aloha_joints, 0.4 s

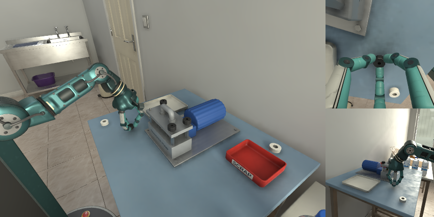R joints -69 6 98 -21 -70 -147, 256 350 26, 0 -1 -100, -80 -60 0, 20, tips 0 -19 152, 15 9 151, -16 9 152. Torso joints 781. Base. Camera 591 -112 435, -32 79 -52, 94 33 -6
[-1.199, 0.099, 1.710, -0.369, -1.218, -2.568, 0.13, 0.000, -0.019, 0.152, 0.015, 0.009, 0.151, -0.016, 0.009, 0.152, 0.781, 0.000, 0.000, 0.000]

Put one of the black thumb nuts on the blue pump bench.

[-1.199, 0.096, 1.694, -0.371, -1.198, -2.560, 0.03, 0.000, -0.011, 0.149, 0.007, 0.004, 0.147, -0.006, 0.004, 0.147, 0.781, 0.000, 0.000, 0.000]
